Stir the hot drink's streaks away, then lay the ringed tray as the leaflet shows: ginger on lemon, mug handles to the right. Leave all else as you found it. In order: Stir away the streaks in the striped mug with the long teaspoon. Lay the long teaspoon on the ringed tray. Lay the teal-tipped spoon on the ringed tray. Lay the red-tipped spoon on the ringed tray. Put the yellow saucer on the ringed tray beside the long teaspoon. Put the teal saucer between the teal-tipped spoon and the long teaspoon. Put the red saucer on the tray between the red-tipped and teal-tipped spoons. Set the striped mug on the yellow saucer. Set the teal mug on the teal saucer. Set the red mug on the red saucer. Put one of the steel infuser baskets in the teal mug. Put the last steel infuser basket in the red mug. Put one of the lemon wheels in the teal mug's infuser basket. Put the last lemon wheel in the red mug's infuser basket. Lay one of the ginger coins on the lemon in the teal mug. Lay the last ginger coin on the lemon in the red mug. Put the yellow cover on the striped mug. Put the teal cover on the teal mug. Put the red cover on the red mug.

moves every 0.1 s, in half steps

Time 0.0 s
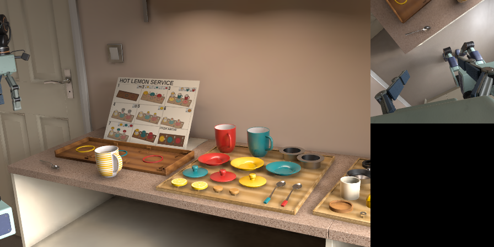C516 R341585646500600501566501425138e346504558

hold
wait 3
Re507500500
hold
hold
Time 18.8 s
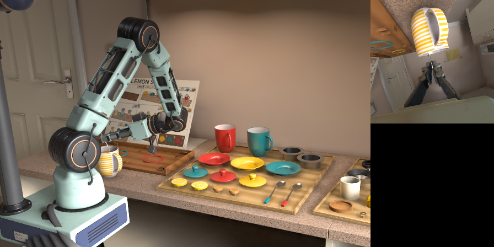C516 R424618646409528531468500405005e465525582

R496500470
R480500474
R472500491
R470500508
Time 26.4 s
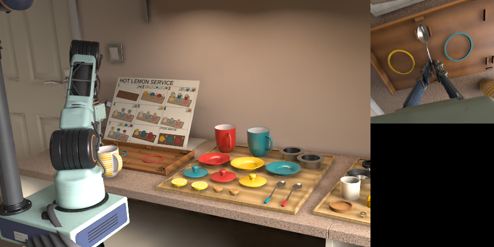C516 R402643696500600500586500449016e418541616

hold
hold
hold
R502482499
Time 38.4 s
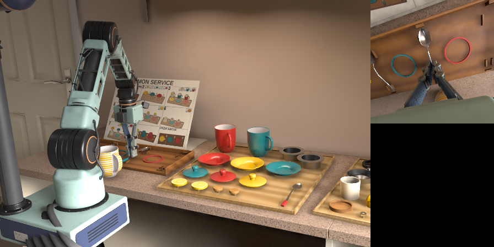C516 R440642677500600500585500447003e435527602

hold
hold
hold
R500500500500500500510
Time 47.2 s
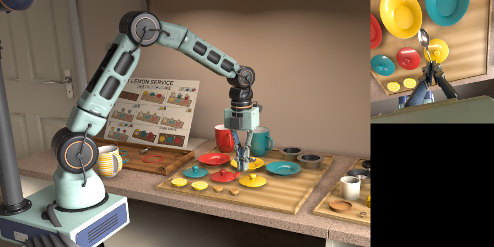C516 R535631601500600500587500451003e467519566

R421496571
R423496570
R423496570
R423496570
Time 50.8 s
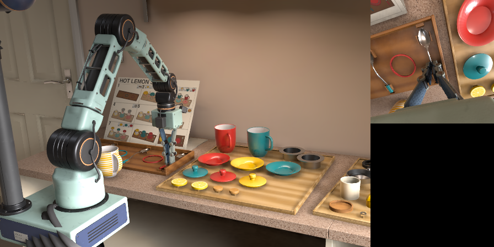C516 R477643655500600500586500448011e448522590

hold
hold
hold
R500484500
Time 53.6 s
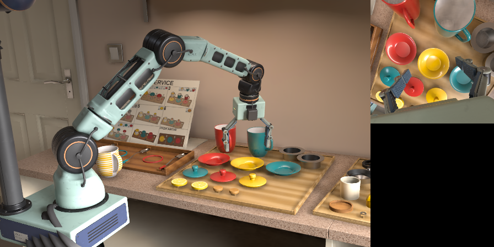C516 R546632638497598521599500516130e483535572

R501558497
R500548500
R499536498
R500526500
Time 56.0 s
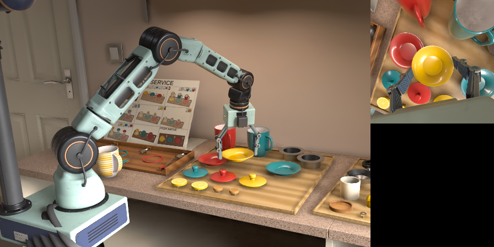C516 R535636642497598521598500518113e479532574

R405484544498494501500
R405482544498494501500
R403482545500494500500
R405482544500494500500
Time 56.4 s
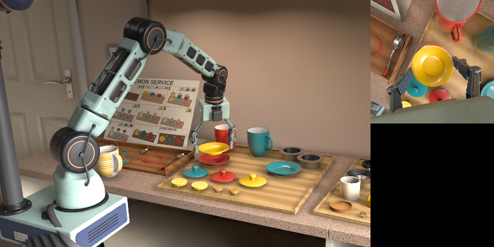C516 R515633652496598520598499522113e468525577

R403484545501494502500
R406484541499494503500
R404482542500494500500
R403482545500492500500
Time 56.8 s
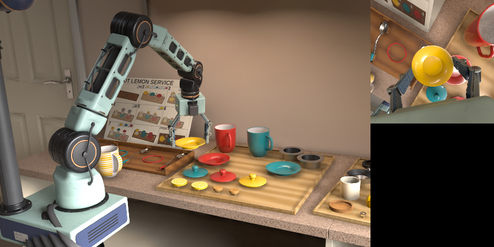C516 R494629662495598520596500526113e459521579

R405482544500492500500
R408484542501494502500
R407482543501494502500
R405482544501494502500
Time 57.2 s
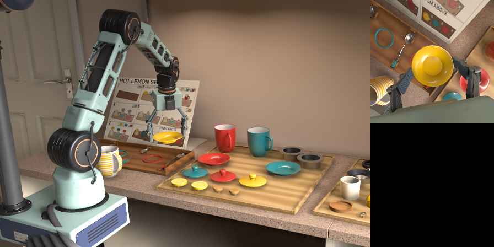C516 R475626670494598520595500531113e452519583

R405484544500494500500
R403484545500494500500
R405484544500494500500
R407482543501494502500
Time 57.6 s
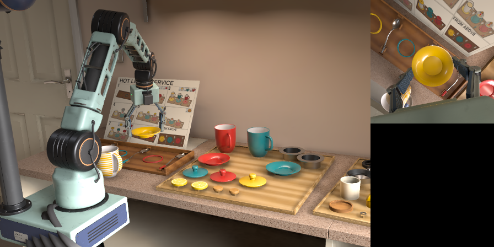C516 R452622682493598519594500535113e444519588

R405482544501494502500
R407484543500494500500
R408484544500494500500e475516533
R407484543501494502500e473520534
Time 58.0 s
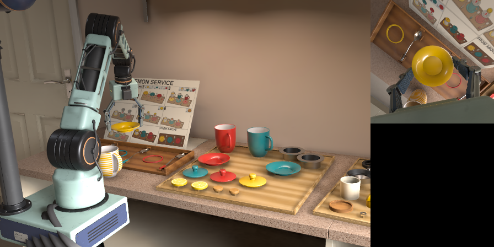C516 R431618691492598519592500540113e438522595

R405484544503494501500e467520535
R402482546502494499500
R405482544500494500500
R407484543501494502500
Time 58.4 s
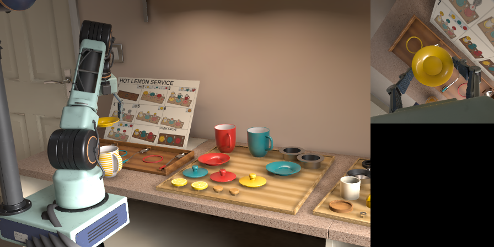C516 R410615701491598518590500544113e430528604

R407484543501494502500
R413484541502494499500
R428488535503494501500
R443490526501496502500
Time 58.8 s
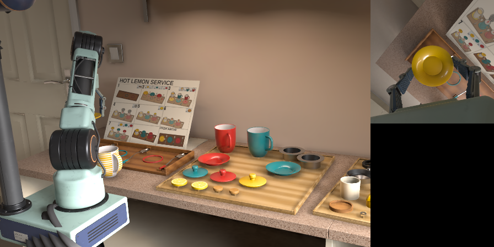C516 R392612710490598518588500548113e420537613

R469494514
R487498505
R498498501
hold
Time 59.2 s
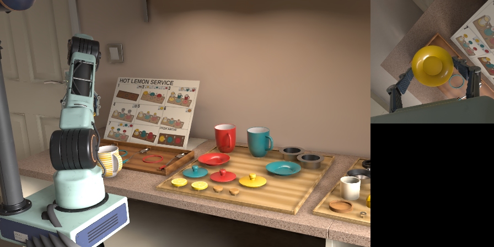C516 R388611712490598518588500548113e417539615

hold
hold
R501514502
R499530503
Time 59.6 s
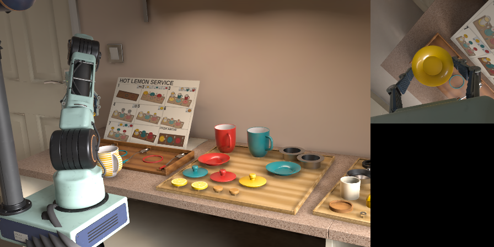C516 R388612712490598518588500548113e418540615

R499552503
R498562504
R499572505
R499574505
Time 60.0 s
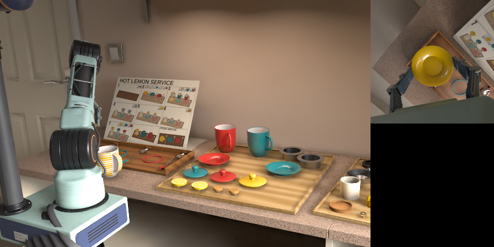C516 R387625713490598518588500548113e418543617

R498568504
R499562503
R498552501
R500542500
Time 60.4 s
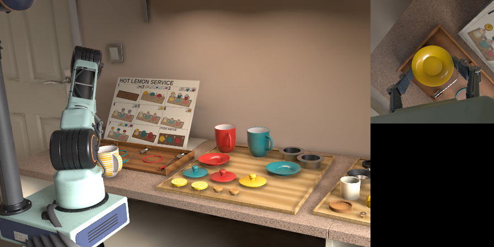C516 R387639714490598518588500548113e418548620

R500528500
R500520500
R500510500
hold
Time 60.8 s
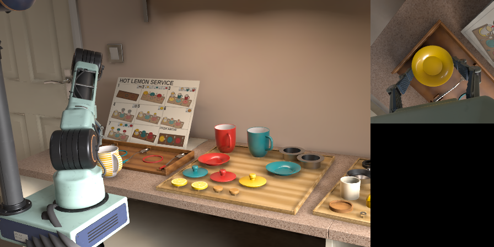C516 R387643714489598518588501548113e418549621

R500506500
hold
hold
R500500500500500500500
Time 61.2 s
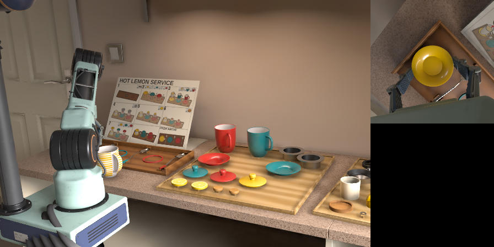C516 R387643714489598518588500548113e418549621

hold
hold
hold
R500502500500500500512
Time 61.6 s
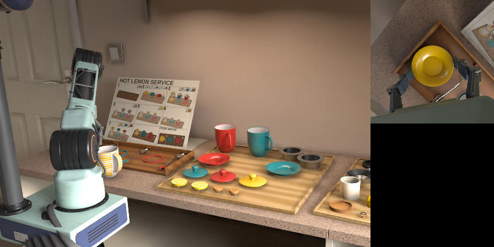C516 R387643714489598518588501548113e418549621

hold
hold
hold
hold
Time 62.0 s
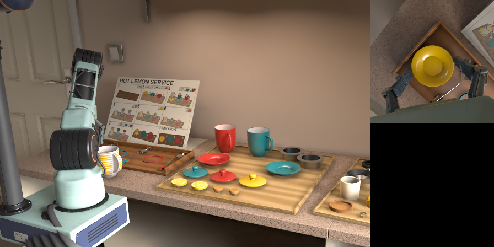C516 R387644714489598518588501548125e418549621

hold
R500484500499500498500
R505468497
R527456487499496498500
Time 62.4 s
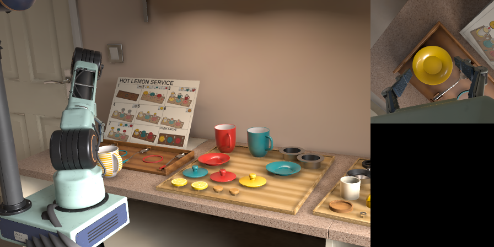C516 R387640714490598518588500548125e418548620

R552452474496494498500
R578460464494492497500
R591478457494490497500
R597488453494490497500
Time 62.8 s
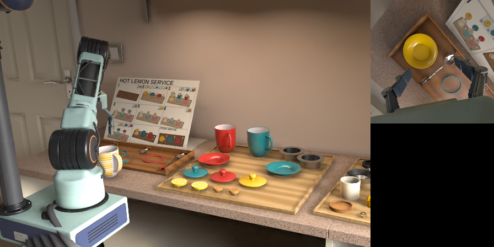C516 R402632706491599514585500553125e426539614

R597488453493490495500
R596490454493490495500
R597492453493490495500
R599490452493490495500
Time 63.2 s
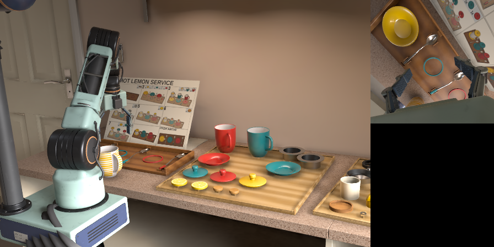C516 R424630696494599509580500560125e436532607

R596490454493490495500
R598490454492490493500
R600490453492488493500
R597490453493488495503
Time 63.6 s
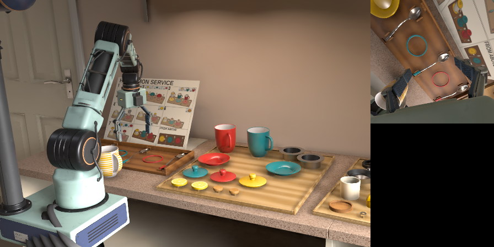C516 R445628685497600504575500566125e444528600

R596490454494490494500
R596490454494492494500
R596490454494490494500
R598490454494490494500
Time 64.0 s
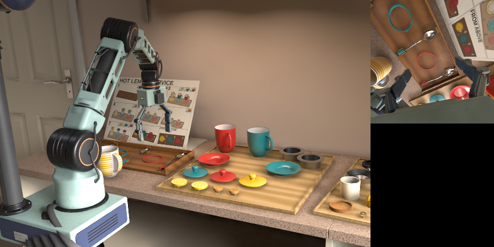C516 R466626675500600500569500572128e451526594

R598488454493490492500
R598490454493490492500
R597490453494490494500
R597490453494490494500
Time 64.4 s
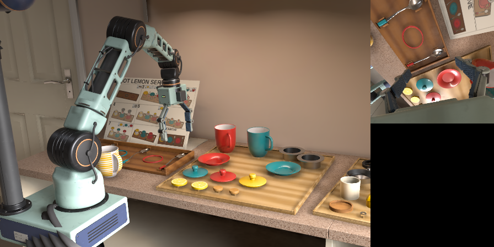C516 R487624664505600496564500577128e456525589

R598490454496490493500
R597492455496490493500
R597490453496490493500
R596490454496490493500
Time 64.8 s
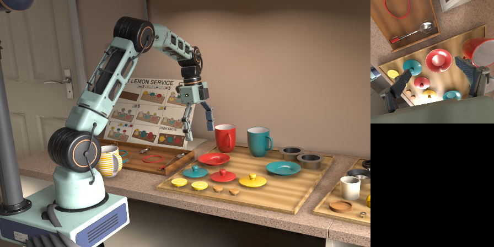C516 R509621654510599493557500582128e462525585

R598490454495490491500
R597490455495490491500
R597490455496490493500
R598490454496490493500
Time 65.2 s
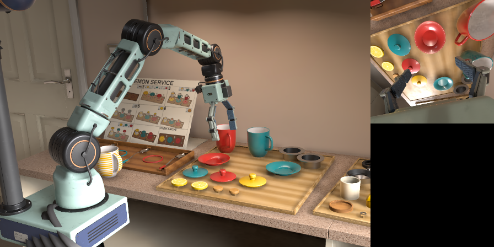C516 R530619643516598491551500586128e468528582

R598490454496490493500
R596490454497490490500
R597490453497490490500
R597492455498490492500
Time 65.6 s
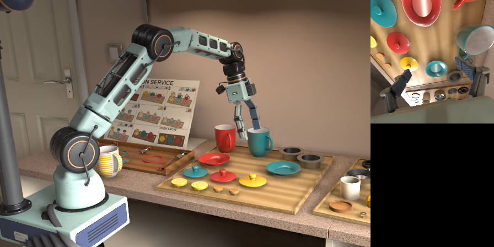C516 R551617633522597489544500590128e475532579

R598498454498490492500
R589514458498490492500
R577532465498492492500
R551546477499494494500
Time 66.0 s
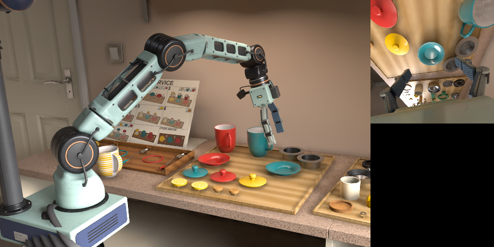C516 R571619623527596489537500593128e484539577

R526548489
R508532498
R500516500
hold
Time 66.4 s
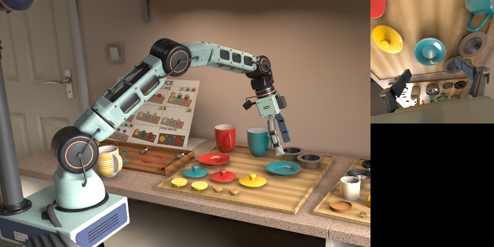C516 R574627621529595489536500593128e486542577

R498500501
hold
hold
R500512500
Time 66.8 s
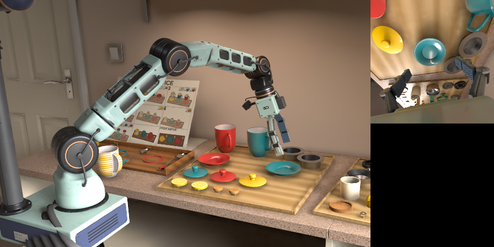C516 R574627622529595489536500593128e486541577

R497528499e508508498
R497546499e511512498
R496554498
R497554499
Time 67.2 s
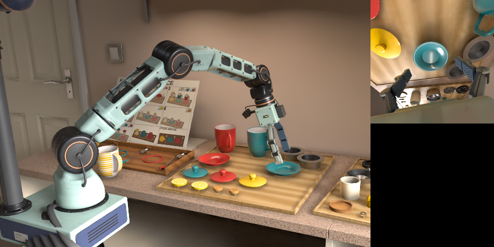C516 R573635621529595489536500593128e487544577

R497548499
R500536500
R500524500
R500512500
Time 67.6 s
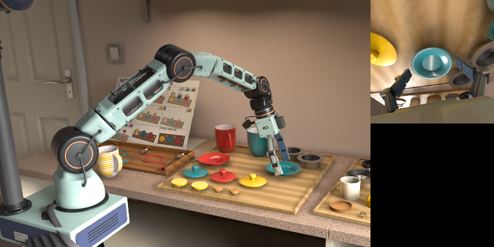C516 R573644621529595489536500593128e489546578

hold
hold
R500500500500500500481
hold
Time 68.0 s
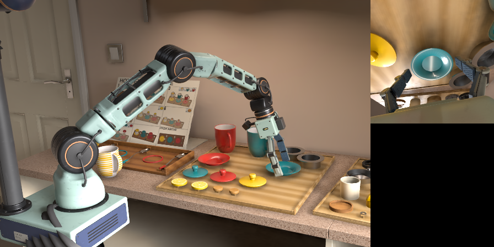C516 R573644621529595489536500593128e489546578

hold
hold
hold
hold
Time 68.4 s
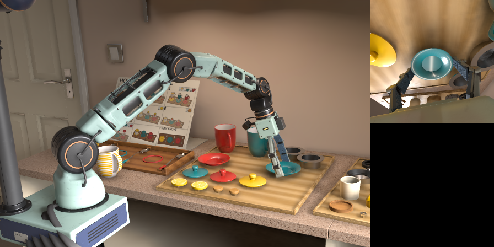C516 R573644621529595489536500593113e489546578

R500502500500500500495
hold
hold
hold
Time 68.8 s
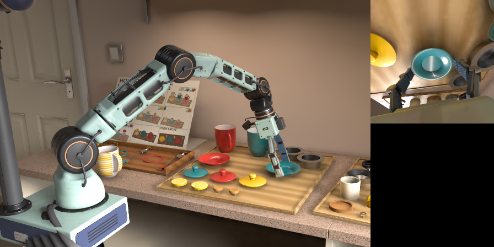C516 R573644621529595489536500593113e489547578

hold
R500486500
R498466501
R490438506
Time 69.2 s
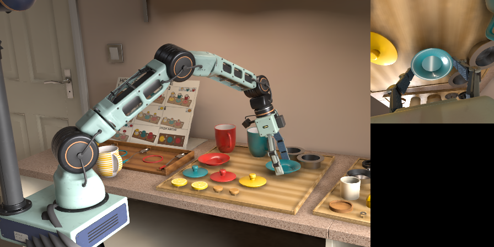C516 R573641621529595489536500593113e488545577

R478420510
R456420521
R435430531
R418450538
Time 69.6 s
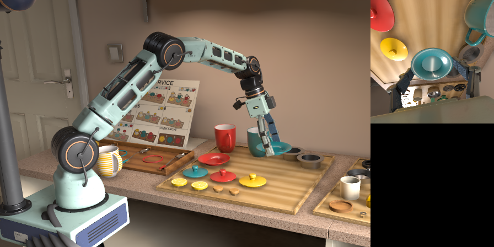C516 R564625626529595490536499593113e481536577

R408468542
R406484541
R405494544
R405502544
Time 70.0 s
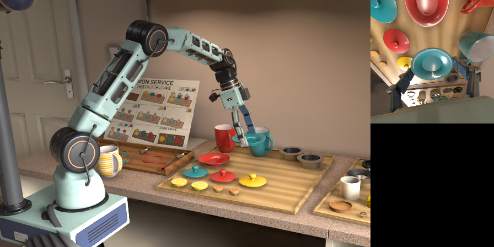C516 R544621635529595489536499593113e470527579

R405504544
R407506543
R407506543
R405508544498500501500
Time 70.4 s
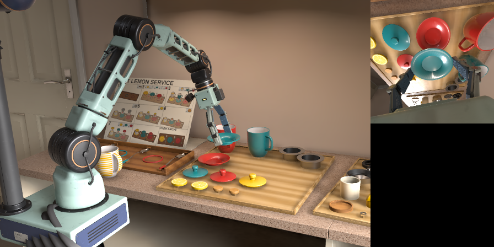C516 R523622645529595489536499593113e461524582

R405506544
R403508545
R407508543
R405508544
